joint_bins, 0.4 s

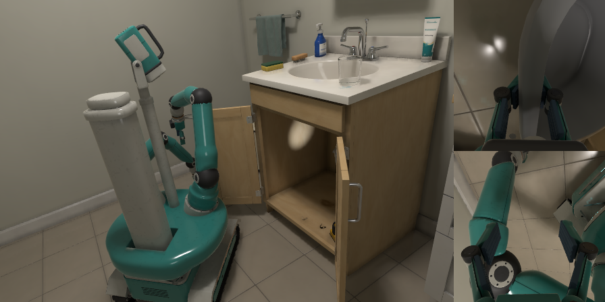R joints -45 22 102 -18 55 109, 401 65 559, 20 19 -96, -80 -54 -27, 75. L joints -2 79 79 -36 17 77, 573 65 101, 15 -17 -97, 65 -72 23, 17. Torso joints 9. Camera -986 -673 1185, 85 30 -43, 26 -96 -14

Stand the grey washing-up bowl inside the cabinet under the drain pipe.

128 128 128 128 128 128 199 128 87 154 169 129 86 0 128
